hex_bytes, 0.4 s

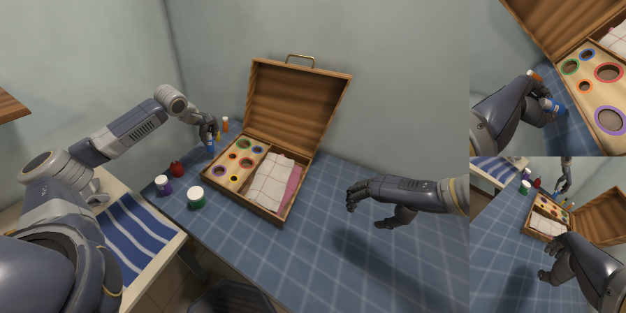R 302 368 169, 0 100 0, -69 0 72, 41, tips 15 19 124, 21 75 125, 4 75 125, -13 75 122, -27 78 109. L -99 424 508, 0 100 0, -53 0 -85, 27, tips 15 -24 125, 21 -66 126, 4 -65 125, -13 -60 122, -28 -62 109. Base. Head 11 46. Camera 531, 0 72 70, 100 0 0

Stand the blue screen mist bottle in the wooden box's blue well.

80080080080080080091D8008008008008008008008008008008008008008008009D56E86DF800800800E0A8007F37F97FE8107F980A8097F4800800800800800800800800800800800
